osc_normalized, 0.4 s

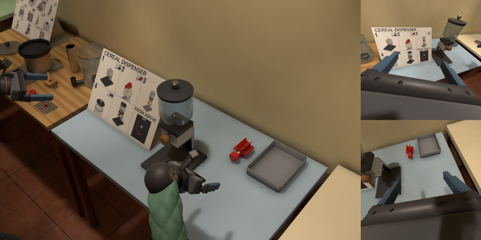R 520 -652 228, 72 -32 -62, -41 -91 0, 110. L 667 -37 338, 64 -70 -33, -75 -65 -8, 110. Base. Camera -225 -850 1117, 72 25 -65, 31 -95 -2

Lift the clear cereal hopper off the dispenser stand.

[0.001, -0.002, -0.002, 0.000, 0.000, 0.000, -1.00, 0.103, -0.745, -0.123, -0.003, 0.280, 0.082, -1.00, 0.000, 0.000, 0.000]
